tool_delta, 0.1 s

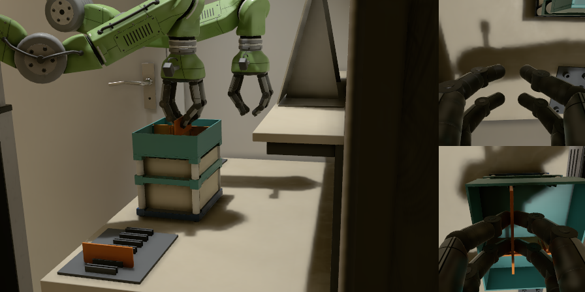R -85 228 1127, -3 100 2, -96 -3 28, 0, tips 18 -6 146, 18 7 146, -18 6 146, -18 -6 146. L 76 237 1297, 0 100 0, -95 0 30, 15, tips 19 16 146, 18 -15 146, -18 -16 146, -18 16 146. Base. Camera 447, -1 25 97, 100 2 0

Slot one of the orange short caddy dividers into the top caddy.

R500498501500500500501t500526484i500463473m500465475r500535475 L500499500500500500501t500501500i500500500m500500500r500500500 B500500500
